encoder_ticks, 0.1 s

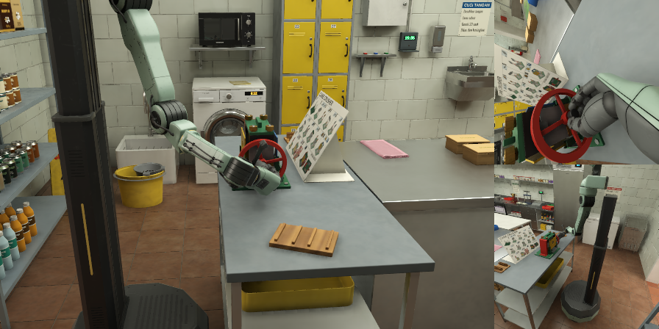R joints 52 19 60 60 -106 19, 491 -162 953, 1 100 0, 70 -1 -71, 13, tips 19 36 148, 32 69 150, 8 68 149, -13 52 68. Torso joints 783. Base. Camera 285 -1545 1460, 10 94 -33, 99 -11 0
2636,2265,2736,2728,846,2262,13,19,36,148,32,69,150,8,68,149,-13,52,68,783,0,0,2048

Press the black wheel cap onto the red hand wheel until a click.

2634,2263,2738,2729,848,2263,0,23,61,139,29,57,145,7,57,145,-13,51,68,783,0,0,2048
